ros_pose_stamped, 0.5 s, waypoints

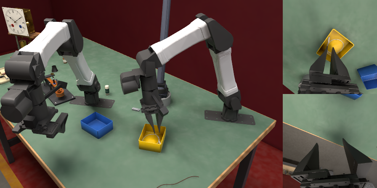R 398 -295 117, -7 -1 -100, -2 100 -1, 75. L 271 26 60, 9 15 -98, 35 -93 -11, 14. Camera 972 115 636, -84 -17 -52, -20 98 0
right_pose: {position: {x: 0.3984, y: -0.2951, z: 0.1168}, orientation: {x: 0.010, y: -0.999, z: 0.006, w: 0.035}}
right_gripper: {position: 0.0750}
left_pose: {position: {x: 0.2705, y: 0.0256, z: 0.0599}, orientation: {x: -0.981, y: -0.175, z: -0.056, w: 0.067}}
left_gripper: {position: 0.0144}

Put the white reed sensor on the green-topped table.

left_pose: {position: {x: 0.2771, y: 0.0372, z: 0.0209}, orientation: {x: -0.975, y: -0.202, z: -0.051, w: 0.071}}
